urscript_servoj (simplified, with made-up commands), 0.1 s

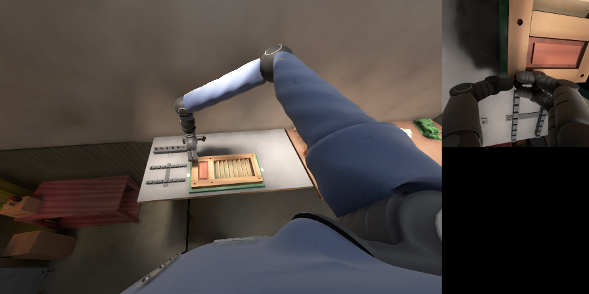R joints 90 17 -118 93 -63 9 -4, 703 -2 64, -17 3 -98, -97 17 18, 3, tips 0 -14 157, 15 11 158, -15 12 159. Torso joints 929. Base. Head -15 50. Camera 132 -24 839, 61 -16 -77, -26 -97 0
servoj([1.5771, 0.2883, -2.0580, 1.6146, -1.1008, 0.1571, -0.0724])
rq_move(249)
set_thumb([0.000, -0.014, 0.157])
set_index([0.015, 0.011, 0.158])
set_middle([-0.015, 0.012, 0.159])
set_torso([0.929])
set_base([0.000, 0.000, 0.0000])
set_head([-0.2637, 0.8811])

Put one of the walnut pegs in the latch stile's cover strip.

servoj([1.5718, 0.2870, -2.0590, 1.6119, -1.0984, 0.1532, -0.0736])
rq_move(223)
set_thumb([0.000, -0.022, 0.159])
set_index([0.015, 0.020, 0.160])
set_middle([-0.015, 0.020, 0.160])
set_base([0.000, 0.000, 0.0002])
